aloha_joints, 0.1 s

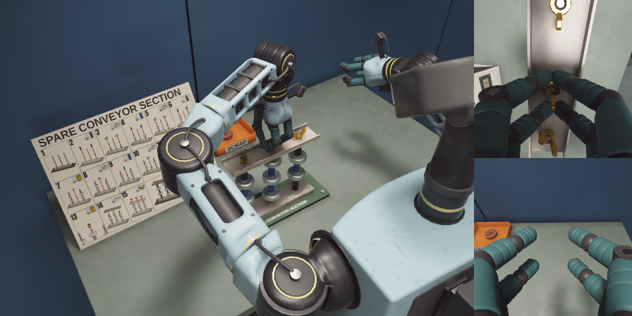R joints 26 33 -3 125 28 -80 108, 584 -278 292, 90 7 -44, 8 -100 -1, 30, tips 19 -23 131, 19 23 131, -19 24 131, -19 -23 131. L joints 101 15 -87 79 -81 97 -107, 493 17 235, 0 0 -100, -99 -14 0, 0, tips 18 5 130, 19 -8 131, -19 -6 131, -19 8 131. Torso joints 724. Base. Camera -211 439 941, 67 -31 -68, -45 -89 -4
[1.756, 0.255, -1.524, 1.374, -1.413, 1.698, -1.864, 0.00, 0.018, 0.005, 0.130, 0.019, -0.008, 0.131, -0.019, -0.006, 0.131, -0.019, 0.008, 0.131, 0.448, 0.584, -0.048, 2.177, 0.485, -1.391, 1.889, 0.26, 0.019, -0.023, 0.131, 0.019, 0.023, 0.131, -0.019, 0.024, 0.131, -0.019, -0.023, 0.131, 0.724, 0.000, 0.000, 0.000]

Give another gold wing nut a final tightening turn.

[1.752, 0.252, -1.517, 1.369, -1.418, 1.705, -2.015, 0.00, 0.018, -0.018, 0.115, 0.019, 0.028, 0.104, -0.019, 0.029, 0.103, -0.019, -0.028, 0.104, 0.447, 0.584, -0.048, 2.177, 0.486, -1.391, 1.889, 0.26, 0.019, -0.023, 0.131, 0.019, 0.022, 0.131, -0.019, 0.023, 0.131, -0.019, -0.023, 0.131, 0.724, 0.000, 0.000, 0.000]
